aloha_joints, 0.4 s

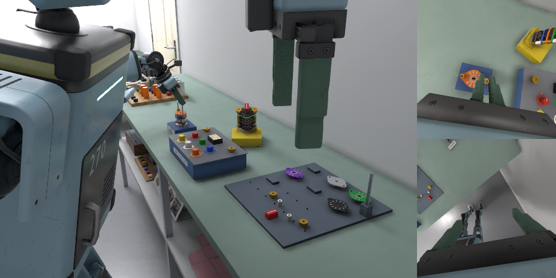R joints -2 139 35 99 137 -90 32, 397 -313 441, 0 0 -100, 0 -100 0, 110. L joints 124 131 -101 94 -96 65 -13, 173 769 149, 46 20 -86, 41 -91 0, 11. Torso joints 490. Base. Camera 325 -639 547, -3 93 -37, 100 2 -4
[2.163, 2.282, -1.769, 1.642, -1.670, 1.134, -0.228, 0.10, -0.043, 2.424, 0.608, 1.732, 2.393, -1.578, 0.559, 1.00, 0.490, 0.000, 0.000, 0.000]

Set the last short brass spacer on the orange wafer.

[2.210, 2.292, -1.876, 1.618, -1.702, 1.066, -0.247, 0.07, -0.050, 2.425, 0.606, 1.732, 2.391, -1.574, 0.558, 1.00, 0.491, 0.000, 0.000, 0.000]
